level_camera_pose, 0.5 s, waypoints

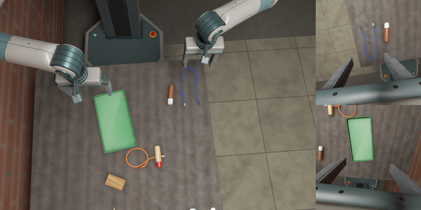R -226 930 306, 0 100 0, -100 0 -2, 128. L 171 1011 450, 1 100 -4, -100 0 -3, 91. Camera 2003, 1 96 27, 100 -1 0
R443732326500600500400500498128 L543753362501600496400500497091

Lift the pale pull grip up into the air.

R444732327500600500400500498128 L525760333501599486400500495072
